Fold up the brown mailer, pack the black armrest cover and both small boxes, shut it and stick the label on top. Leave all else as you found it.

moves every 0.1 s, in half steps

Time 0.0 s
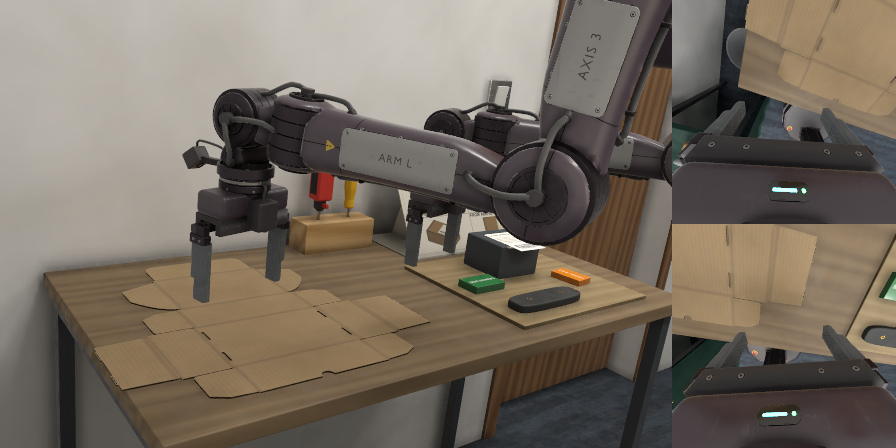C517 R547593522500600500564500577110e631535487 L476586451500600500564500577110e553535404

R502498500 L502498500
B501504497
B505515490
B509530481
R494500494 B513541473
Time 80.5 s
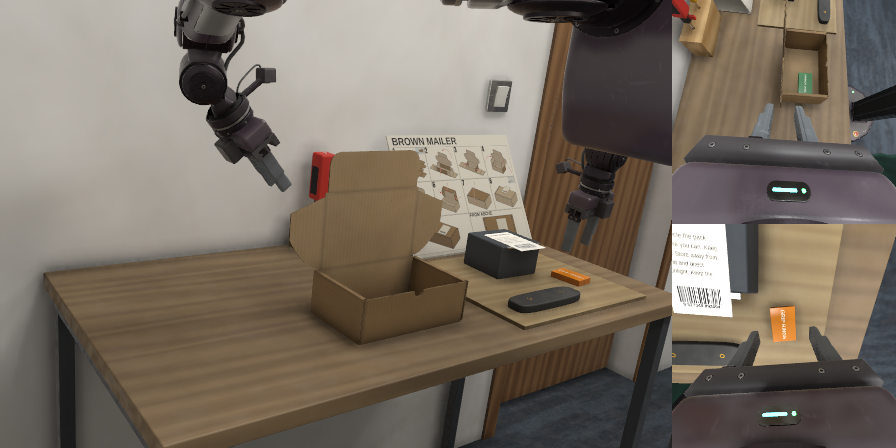C517 R640606603494599513574496567071e676493540 L482566518553576536557499418030e475490425

R502546496502502500500
R502566496
R500570496
R500554496500500500500
R500530498
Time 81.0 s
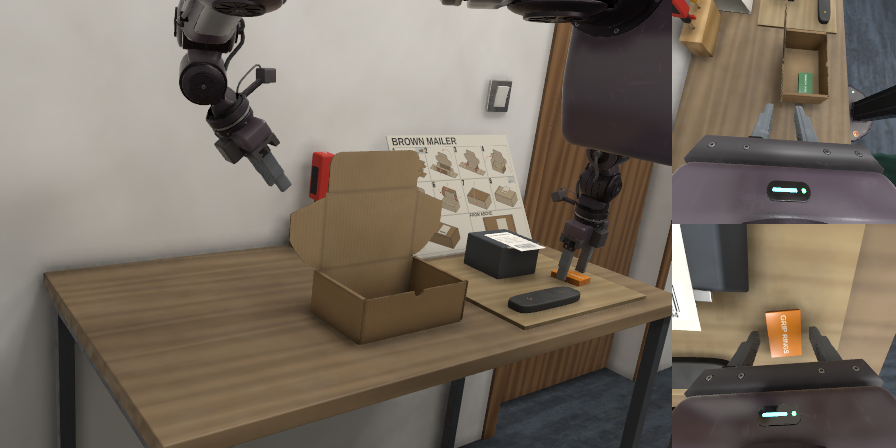C517 R640622603494599513574495567071e669502542 L482567518553576536557499418030e475490425

R500510498
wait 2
R500498496500500500460
R500498498500500500460
R500498498500500500460
hold
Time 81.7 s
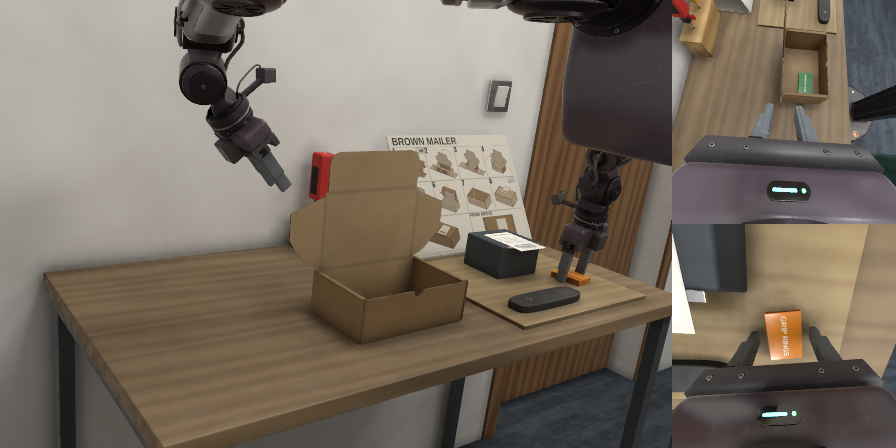C517 R640623603494599513574495567071e668503542 L482566518553576536557499418030e475490425

hold
hold
hold
R500498496500500500460
R500498498500500500460
R500498498500500500490
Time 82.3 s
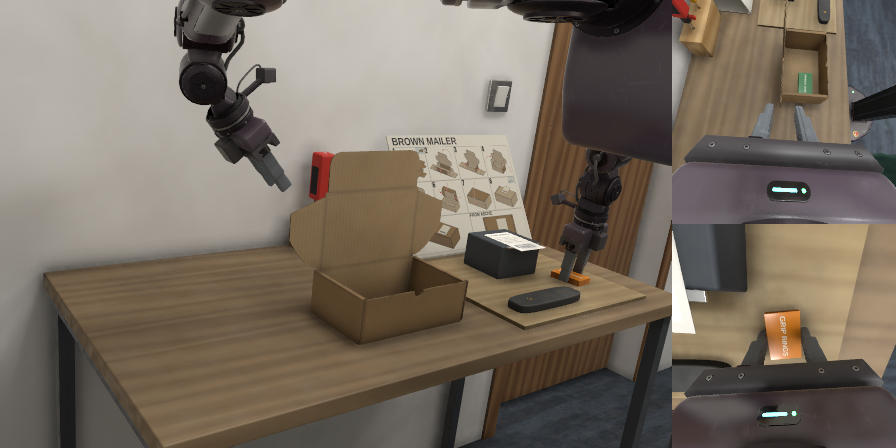C517 R640623603494599513574495567046e668503542 L482566518553576536557499418030e475490425

R500498496500500500490
R500498496500500500490
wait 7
L498500496
hold
hold
hold
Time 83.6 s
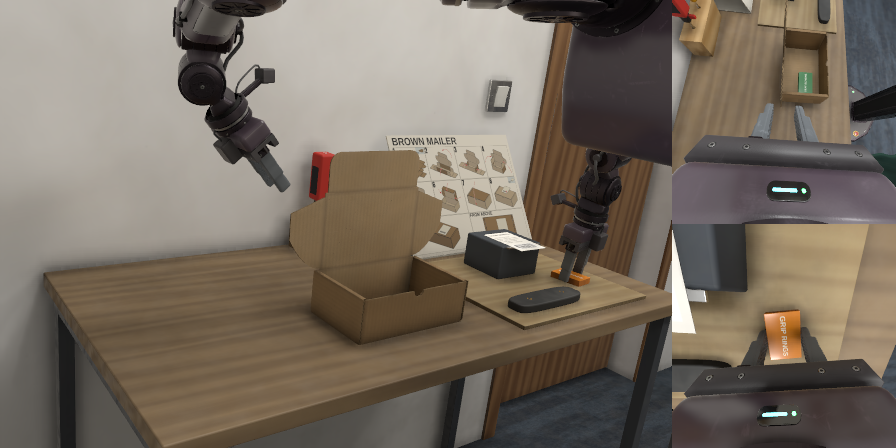C517 R640623603494599513574495567046e668503542 L481567518553576536557499418030e475490425

R500488498
R500472498
R500444498 L500498496
R498420496e528454496
R489408489500494500500
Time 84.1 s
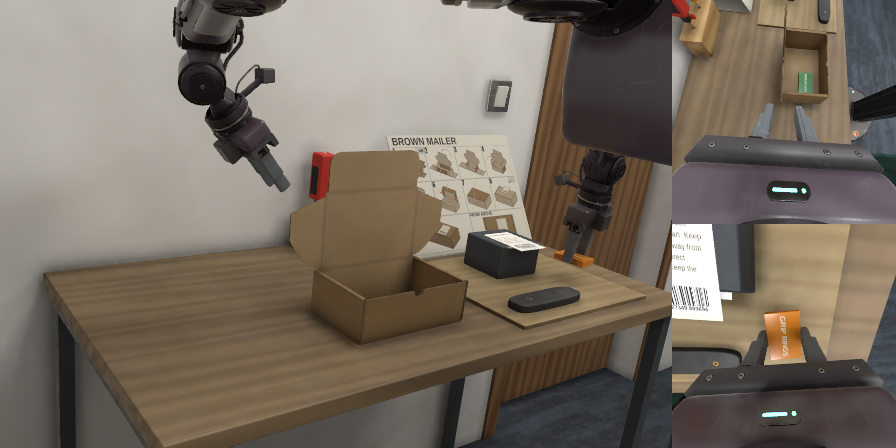C517 R640609602494599514574495567046e674496541 L481567518553576536557499418030e475490425

R474414478500486500500
R445440460500474500500
R420468442500464500500
R405484432500456500500
R399490428500454500500e466496519
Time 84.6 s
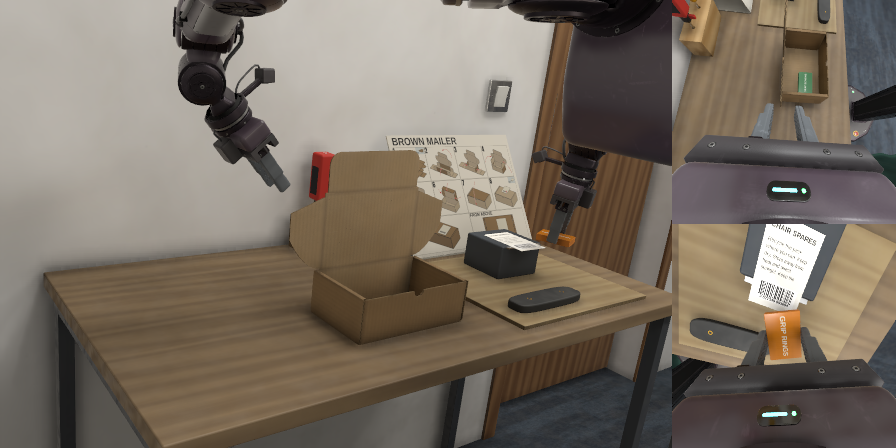C517 R621598589490599511550495587046e678490540 L481567518553576536557499418030e475490425

R397494426500452500500
R399494426500452500500
R402494424498452500500
R402492424498452500500e442502524
R401494426500454500500e430500525
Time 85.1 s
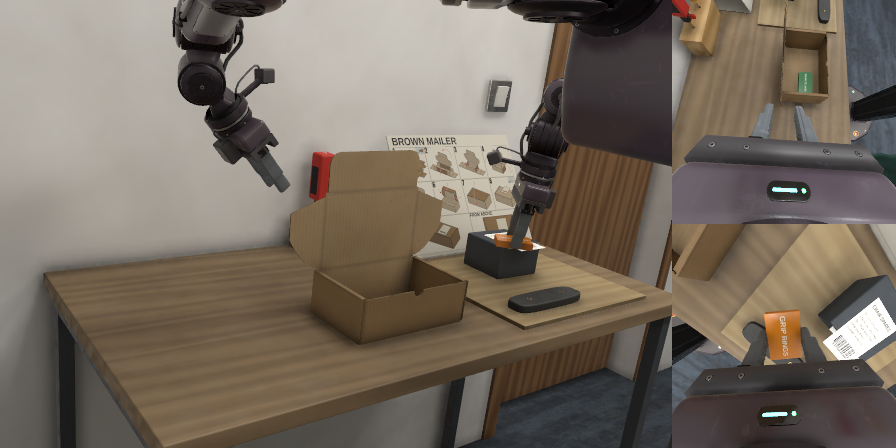C517 R593597569487599505506496600046e666490545 L481567518553576536557499418030e475490425

R401498428500456500500e422504522
R399502428500456502500e416510518
R401506426500458502500e411514513
R401504426500458500500e401510508
R401504428500458500500e396508502
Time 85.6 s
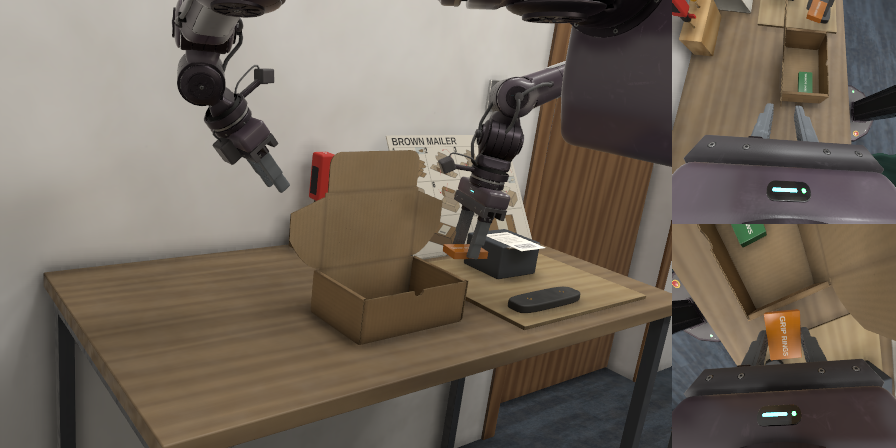C517 R568598551485599500469496595046e643492549 L481567518553576536557499418030e475490425

R405504432500460502500
R415506435500464502500
R436504451500472500500
R462502469500482500500
R485498485
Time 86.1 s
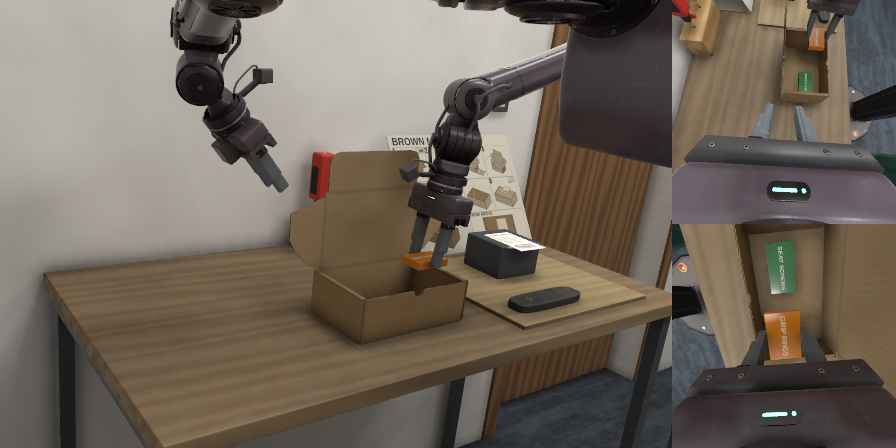C517 R547599536486599495442496581046e622494547 L481567517553576536557499418030e475490425

R498498496
hold
hold
hold
hold
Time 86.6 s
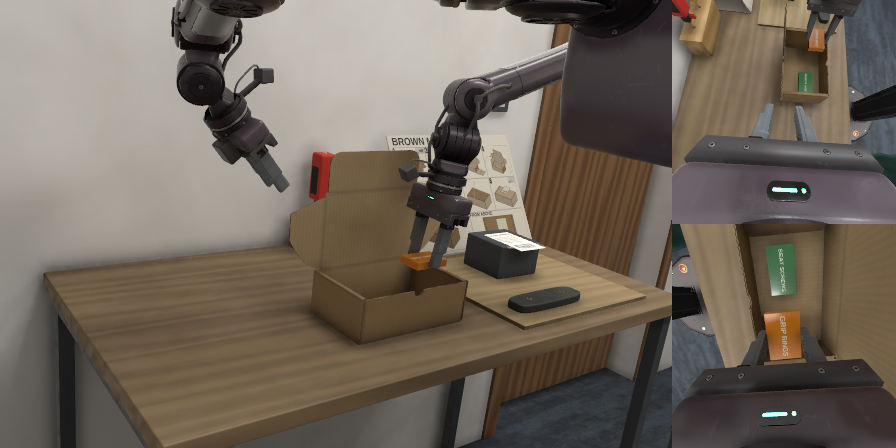C517 R547599536486599495442496581046e622495546 L481567517553576536557499418030e475490425

R504498500 L504498498
R506500500 L506498500
hold
hold
hold
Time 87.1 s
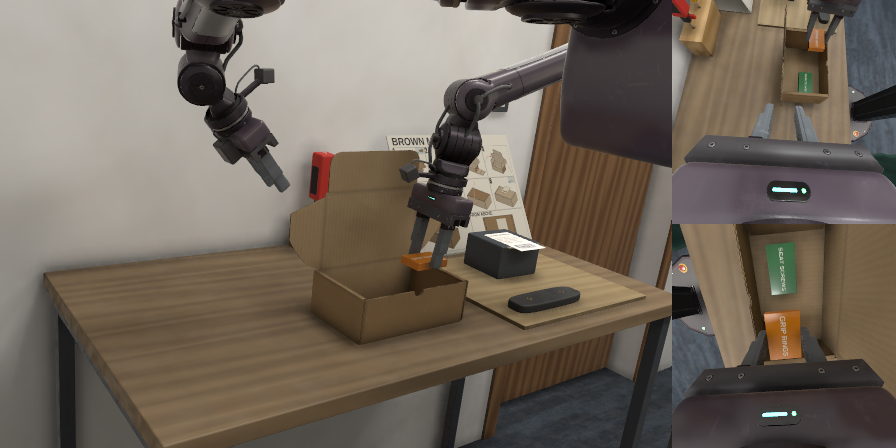C517 R547600536486599495442496581046e622495546 L481567518553576536557499418030e475490425

R500516504
R497540508
R497570508
R498590506e468548477
R500584502e468546475 L504498498
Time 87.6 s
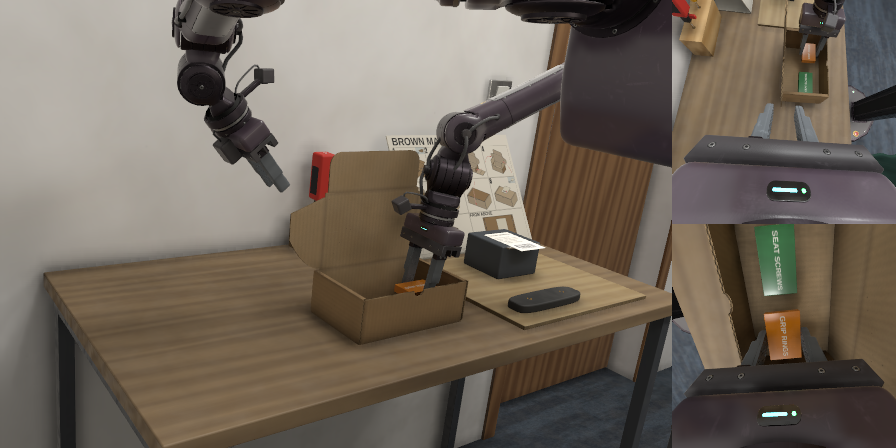C517 R546616538486599495442496581046e617503543 L481567518553576536557499418030e475490425

R502564500e477536480
R504538500e485526487
R504518500502500500514
R502506500
hold
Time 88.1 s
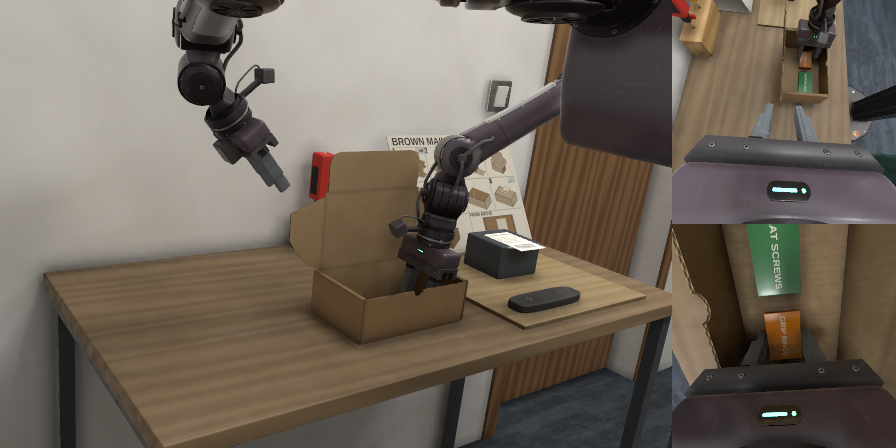C517 R546624538486599496442495581053e614508540 L481567518553576536557499418030e475490425

hold
hold
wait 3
R504480498
R504456498
R502424500
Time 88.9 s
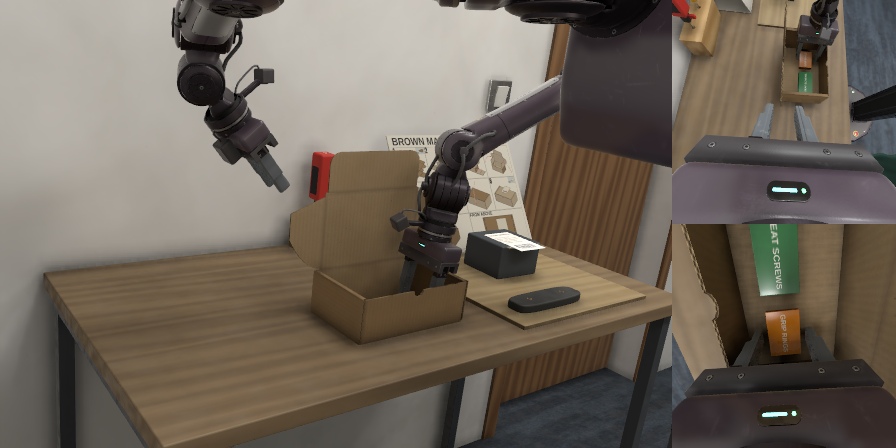C517 R546622538486599496442495581060e616506542 L481567518553576536557499418030e475490425

R508402503500500500517
R527404510e536440525
R551424520500500498500
R581454536502500496500
R605478546502500496500
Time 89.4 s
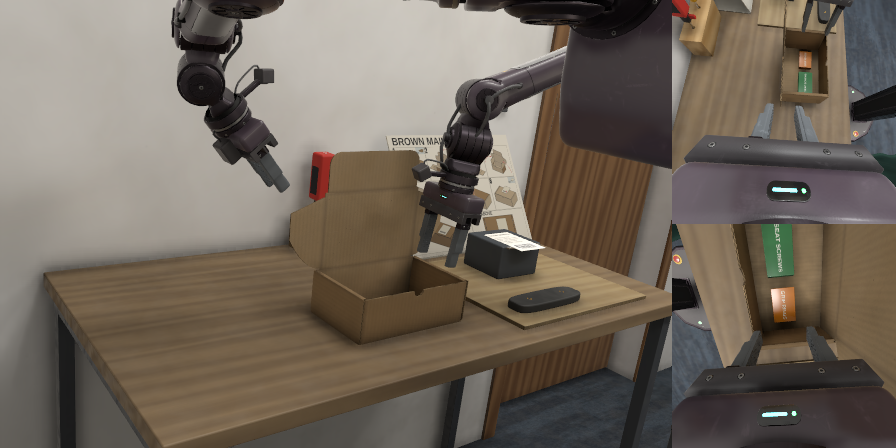C517 R556599543487599497442495581071e630492548 L481567517554576536557499418030e475490425

R616490551502500496500
R618492551504500494500e588480501
R619494549504502494500e585480495
R619496547504502494500e583484488
R621500539507500490500e573486486
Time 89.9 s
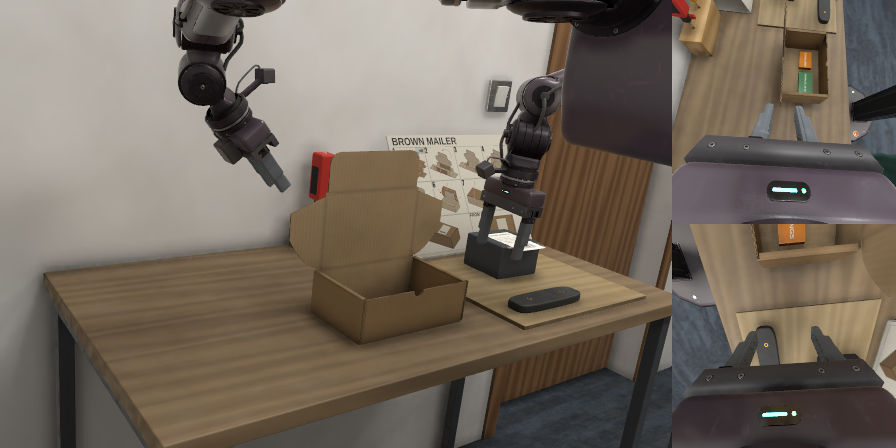C517 R588597557491600501443494582077e656487548 L481567518553576536557499418030e475490425

R622508530509500489500
R611520523511502489500e562516477
R591528517509502489500
R560534509505502492500
R526530504504500496500
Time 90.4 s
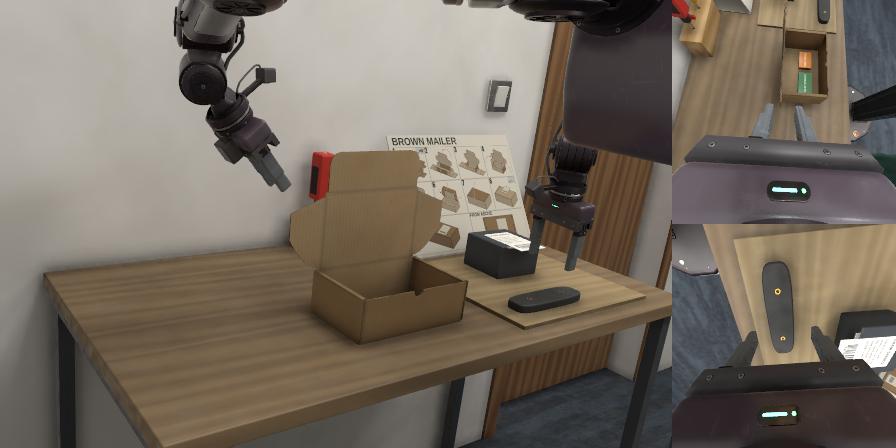C517 R614602563500600508443494582077e672488543 L482566518553576536557499418030e475490425

R508516501502500498500
hold
R500498496
hold
hold
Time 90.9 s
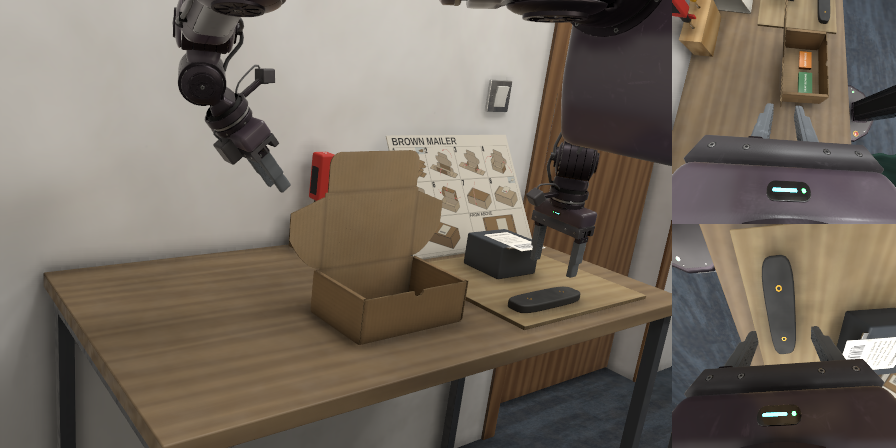C517 R615605563501600509443493582077e671489543 L481567518553576536557499418030e475490425

hold
R500522498
R498548498
R498566496
R498570498
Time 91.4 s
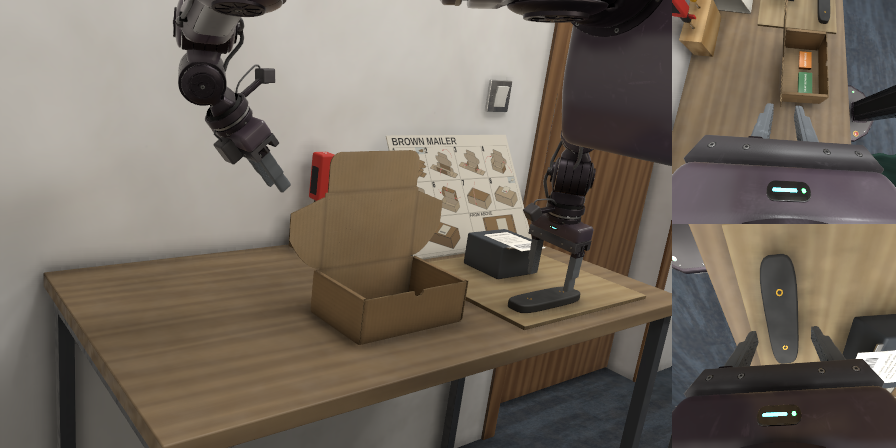C517 R615612563502600509443494582077e667494544 L481567518553576536557499418030e475490425

R500554498
R500530498
R500512496
R502502496
hold
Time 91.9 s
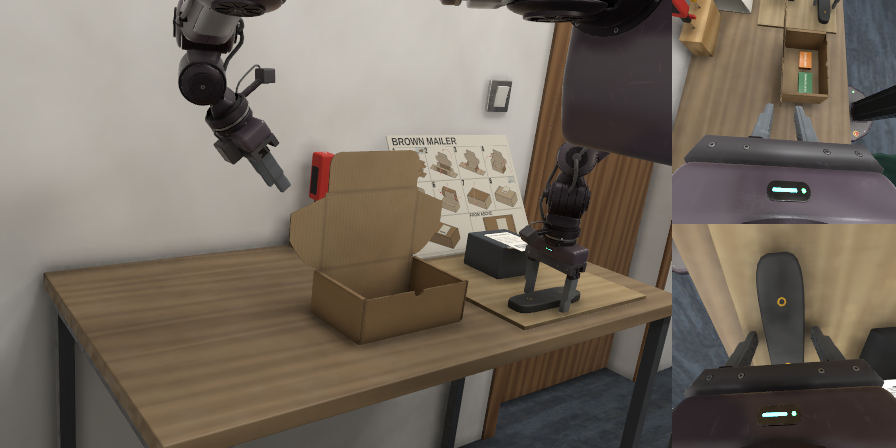C517 R615623563502600509443493582077e664498545 L481567518553576536557499418030e475490425

R500498500500498500460
R500498500500498500460
R500498498500500500460
hold
R502498498500500500460
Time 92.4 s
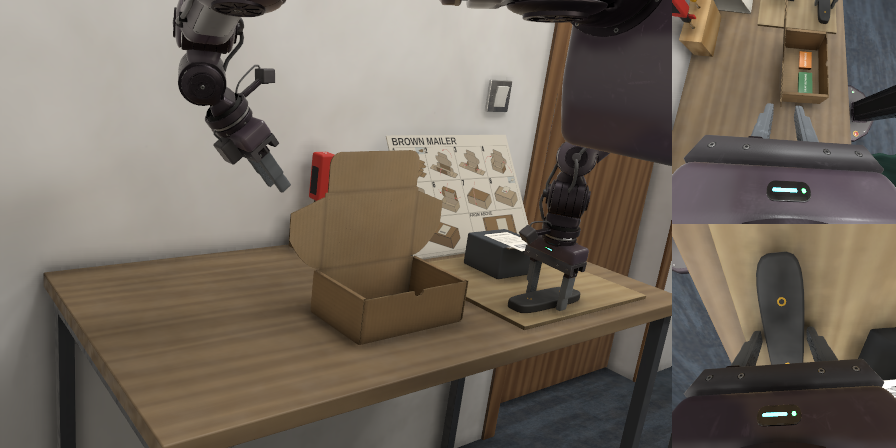C517 R615623563502600509442494581057e663498545 L481567518553576536557499418030e475490425

R502498498500500500460
R502498498500500500490
R500498500500500500490
R500498500500500500490
hold
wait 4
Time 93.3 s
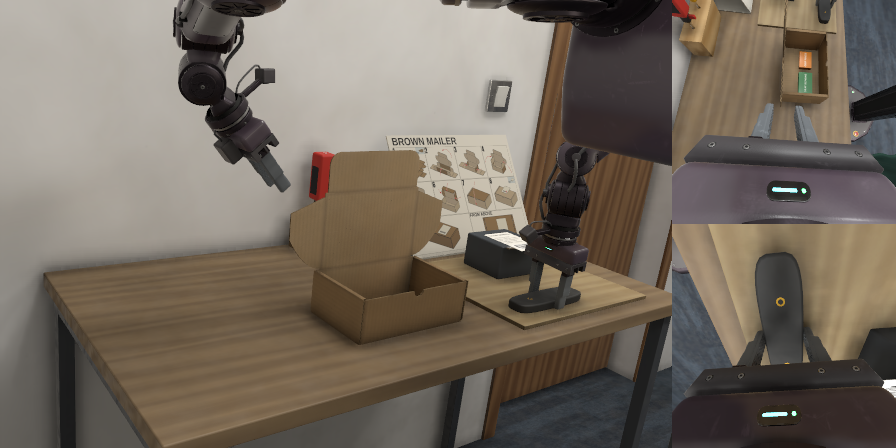C517 R615623563502600509442494581054e663498545 L481567518553576536557499418030e475490425

R502488498e496490504
R502474498
R500446498
R498420498
R486408495
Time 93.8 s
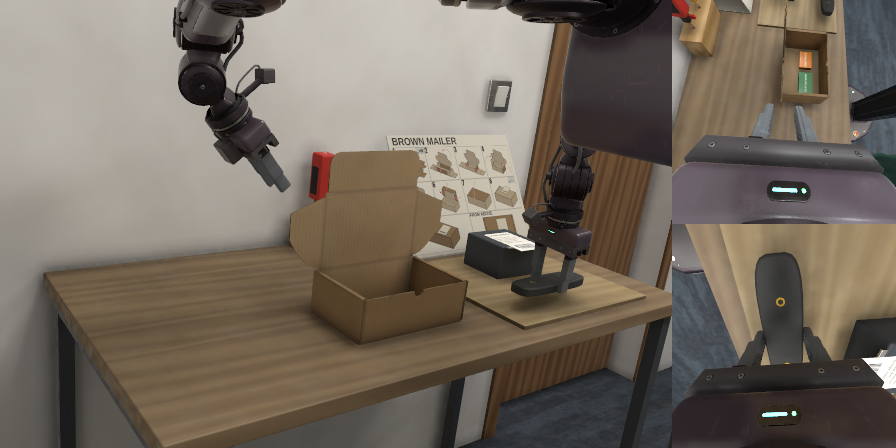C517 R615612563501600509442493581054e668492544 L481567518553576536557499418030e475490425

R470412494
R439434489e459478517
R407460483500500500500
R390480473
R387492463
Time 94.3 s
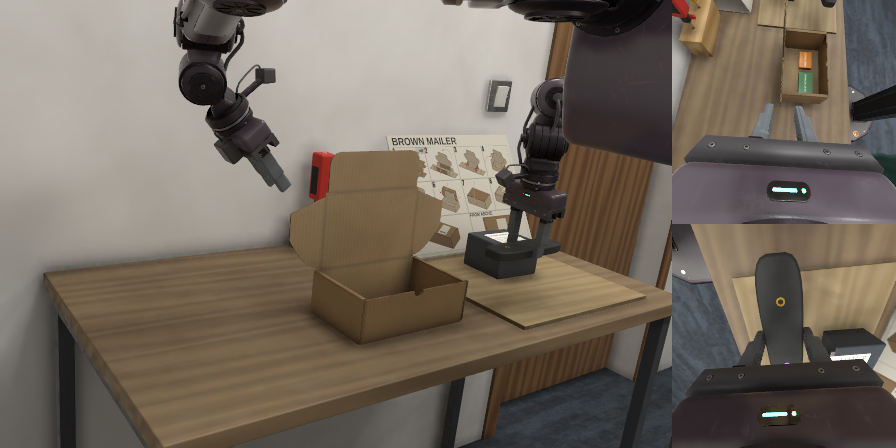C517 R596597559501600509442493581054e657488548 L481567518553576536557499418030e475490425

R389498451e391514514
R394502444e389512505
R396502440
R394502440
R394504440
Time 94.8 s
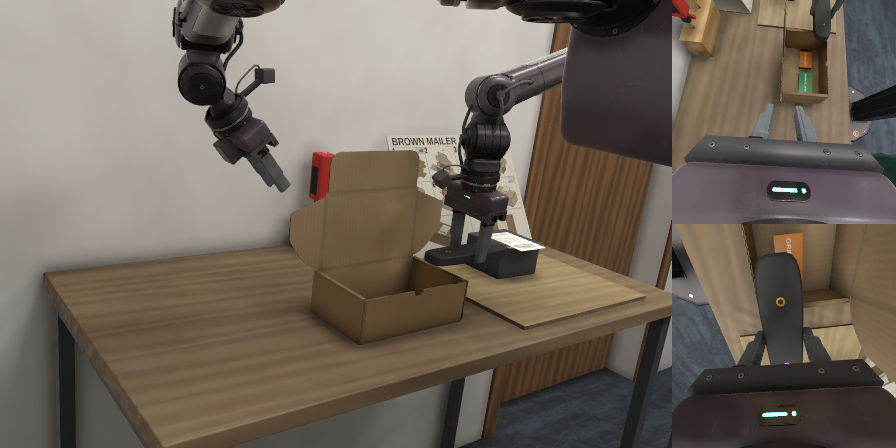C517 R565598545501600509442493581054e628492548 L481567518553576536557499418030e475490425

R396504442
R400504442
R410502447e405512457
R433500461
R460498475
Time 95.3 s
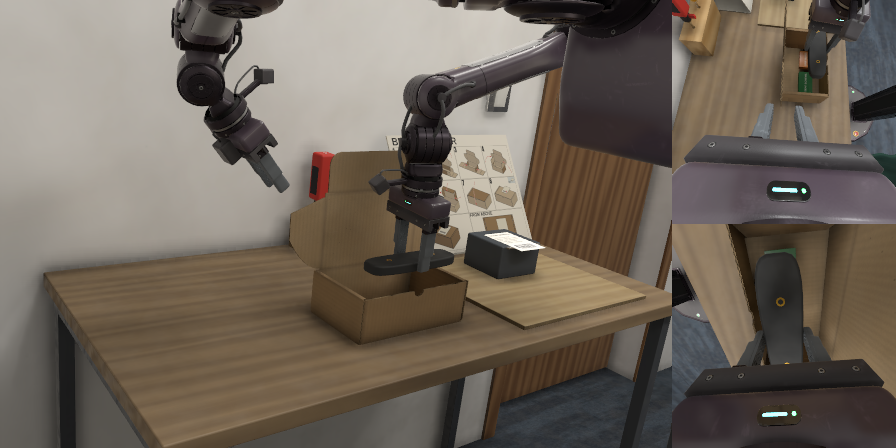C517 R539599530502600509442494581054e603497538 L481567517554576536557499418030e475490425

R485500489
R498500498
hold
hold
R500514502
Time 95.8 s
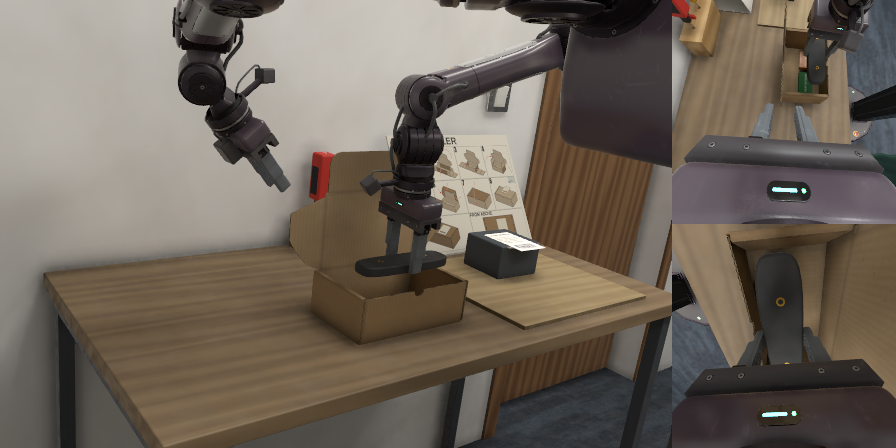C517 R537600529501600509442493581054e601498537 L481567518553576536557499418030e475490425

R498536506
R497562508
R499576508
R502568504
R504550500
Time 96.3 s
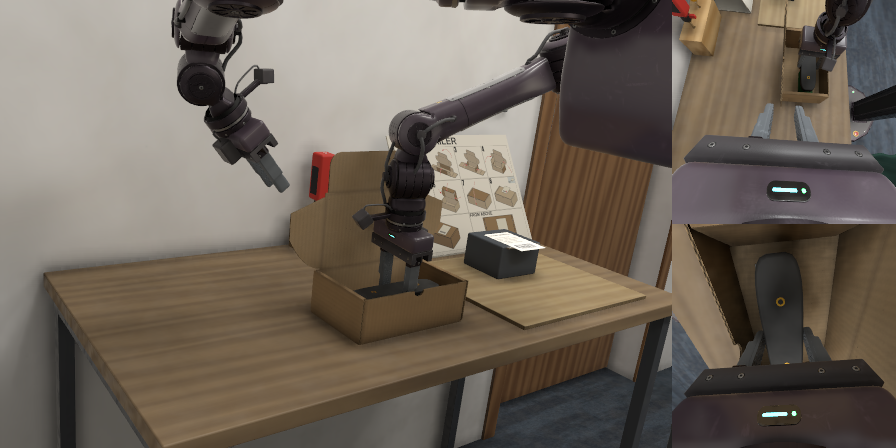C517 R536616531502600509442494581054e597507531 L481567518553576536557499418030e475490425

R504530498
R502516498500500500511
hold
hold
hold
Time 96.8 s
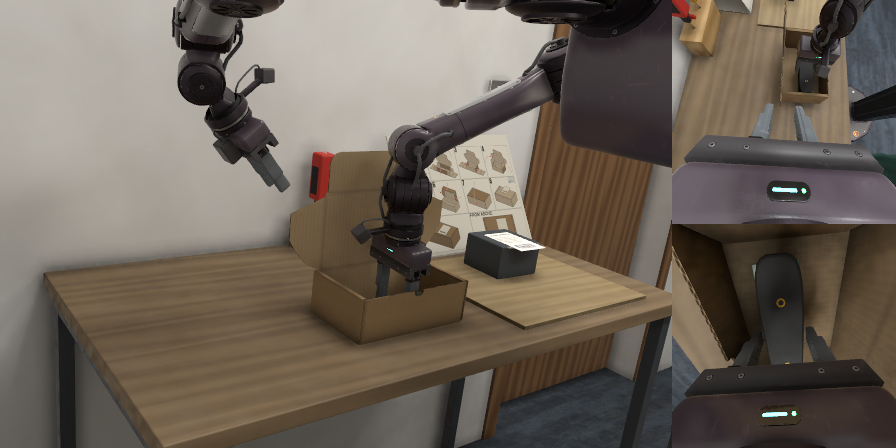C517 R536621530502600509442494581065e596510529 L481567518553576536557499418030e475490425

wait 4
R504498500
hold
R504498500
hold
hold
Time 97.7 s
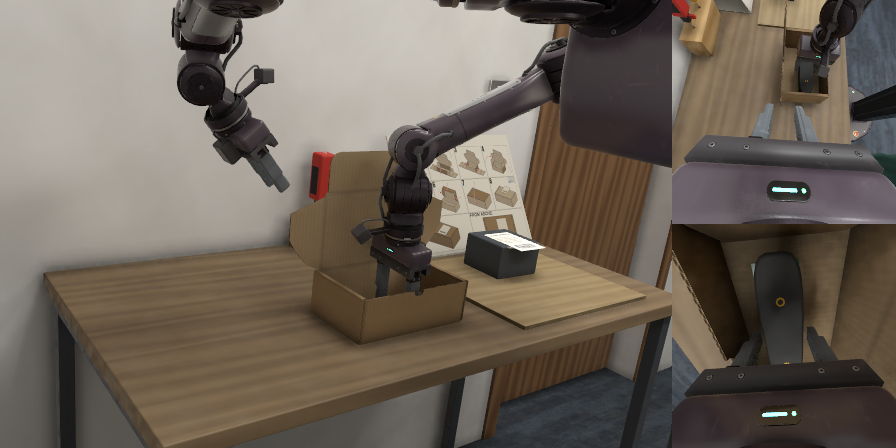C517 R536621531502600509442494581065e597510529 L481567518553576536557499418030e475490425

R504498498
R504494498
R504476498 L510504505
R502452500e503470514 L521510512
R504420500500500502500e512450527 L535520521
R510396505500500504460 L546530528498498500500
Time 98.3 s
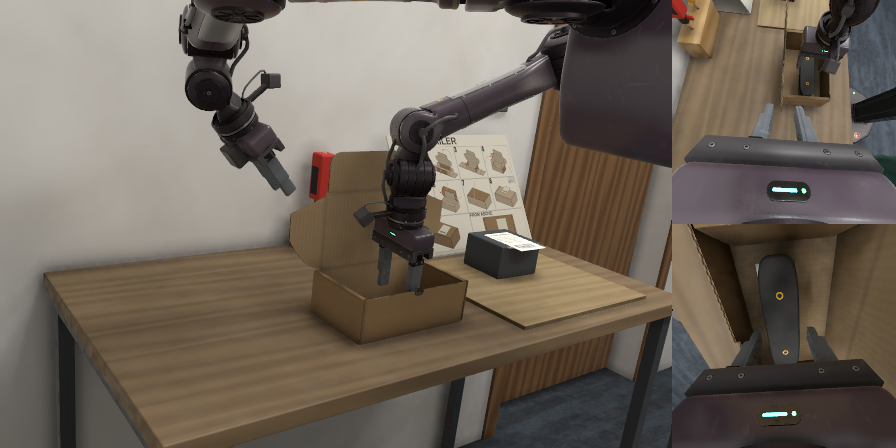C517 R536611531501600509442493581065e599503534 L485569520554576536557499418030e476492427

R525394518501500514460 L554534532
R544402531502502524460 L556536534498498500500
R557408543502504532500 L553538536
R562412549501504538460 L552544532
R566414551501502540464e671464523 L544548525
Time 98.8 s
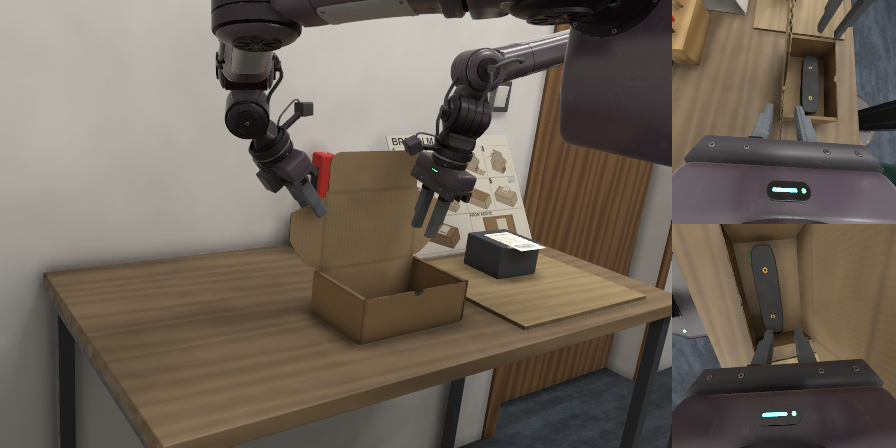C517 R545586539481598511446480582029e630490549 L497579529554577536558498418030e479499435

R562414551501502540500e670470501 L538546521
R544420558499502534500e635478486 L527534514500498500500
R519432570500502524500 L517522507500500500470
R483442585501500512500 L506510502500500500500
R455452591500500504500
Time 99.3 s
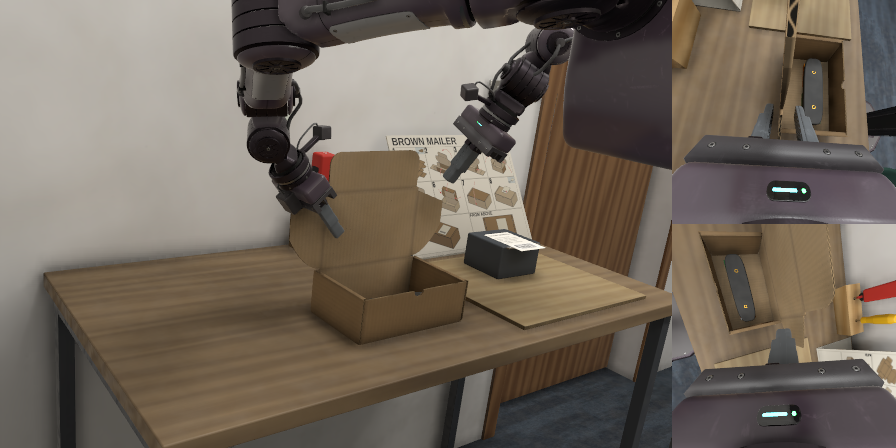C517 R555564559453587512456465583000e660483547 L505589534553577536558497419030e483504440

R438464569
R431470535
R423482486e421488508
R418492449 Le505496510
R432496447
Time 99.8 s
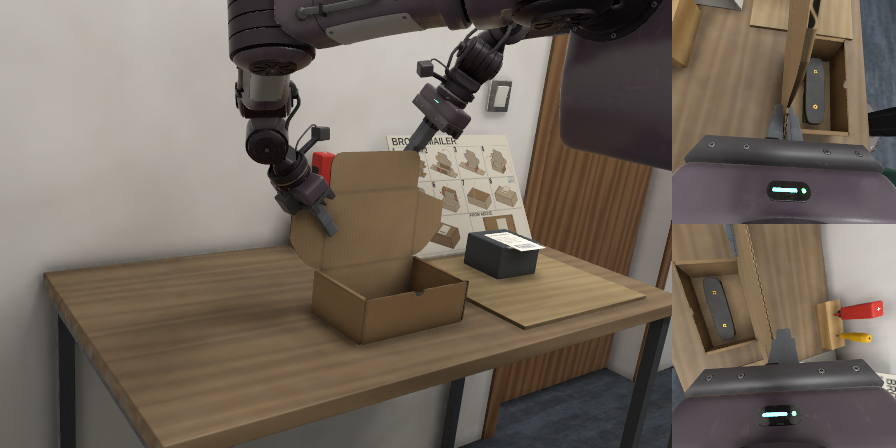C517 R535558564453587512456465583000e641480550 L505589534553577536558497419003e482504440

R455498456
R489504467
R514504469
R531506460
R536512451
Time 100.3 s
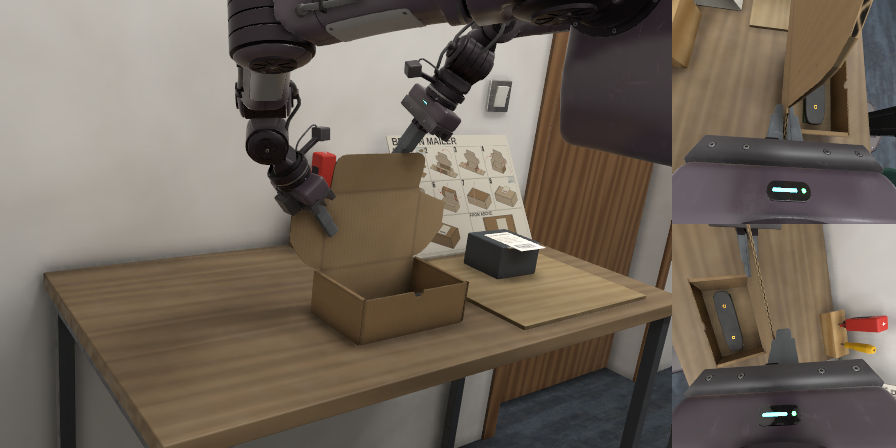C517 R532558554453587512457465583000e638481550 L505589534553577536558498418002e483504440

R536526449
R534542452
R527562462
R518572475
R507572492
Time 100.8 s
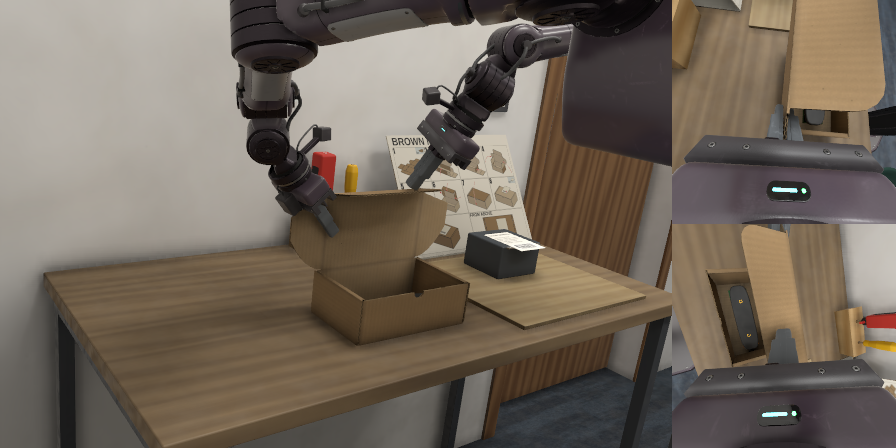C517 R538569544452587513457464583000e642487550 L505589534553577536557499418002e483504440

R500566506
R491556517
R488550521
R491536517
R499518510500500498530 L500496500500498500528
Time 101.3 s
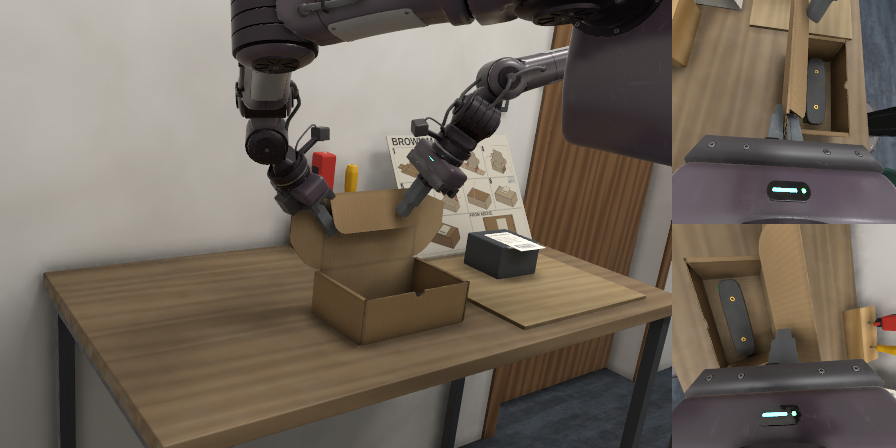C517 R535582548452587512456464583000e638493549 L505589534554577536558497419002e483504441

R522508502e508498501
R550502498e534492501
R582488504496500498500e572484500
R605478512490498495500e587478493
R603474542483492489500e573470492
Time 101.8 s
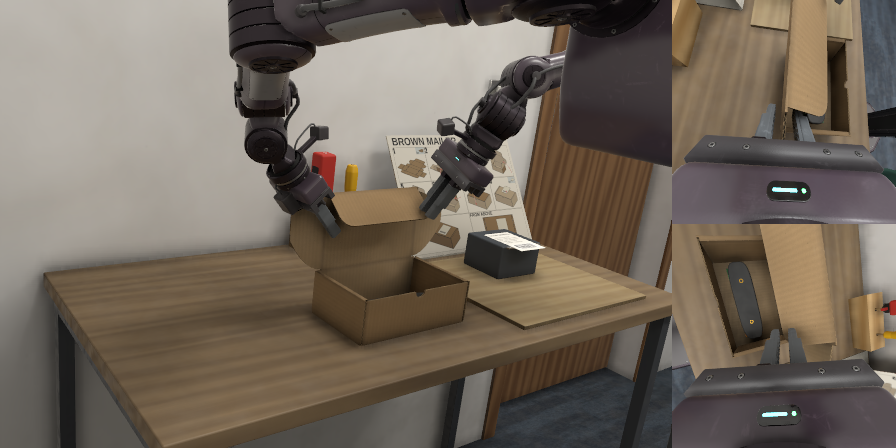C517 R550580549454588509455468583019e652490548 L504589534553577536559497419030e483503441

R587474573473488482500e530470496 L502500494
R553480592467488479500e475478506 L487500489496502506500
R521488598469488480500e421474514 L469500480489502513500
R502492580475490484500 L450496466484500525500
R494492556485494489500 L439494453480500531500
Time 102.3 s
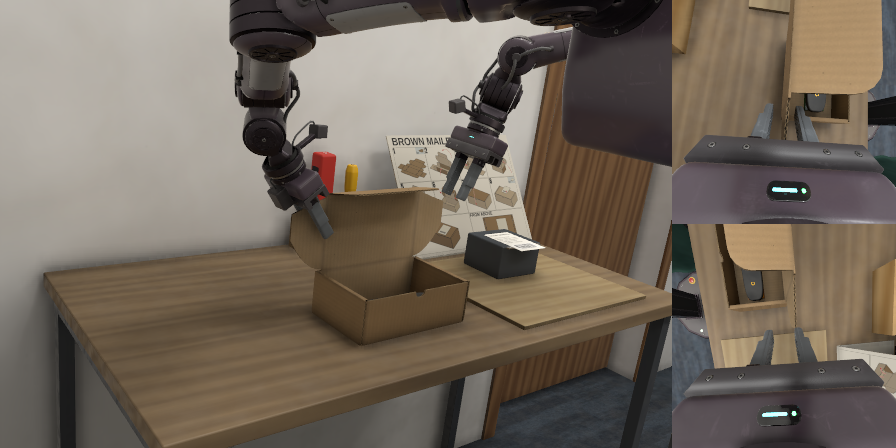C517 R562576572469593481443498582030e645483550 L499589531545584530558497419030e482500440

R498494526492496493500 L447490454480500529500
L465492465484502521500
R504498498 L481496481491502511500
hold
L500500498
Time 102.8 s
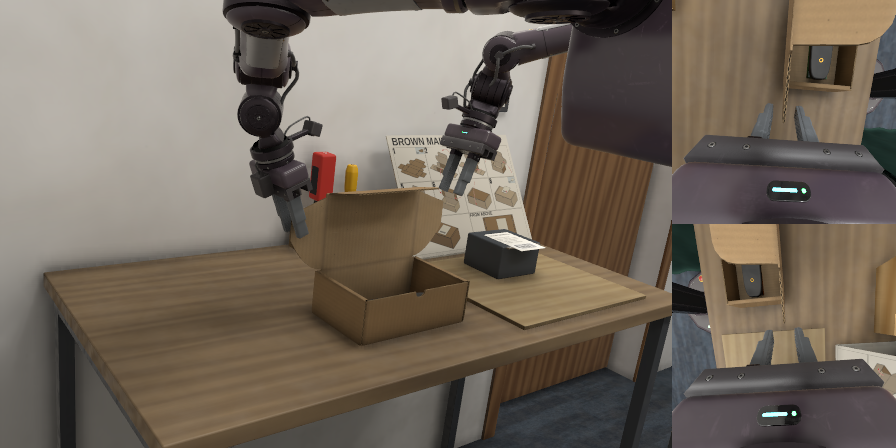C517 R562575576472593477442503581030e639483550 L490588523531593519558497419030e481494441

hold
hold
hold
hold
R500498494
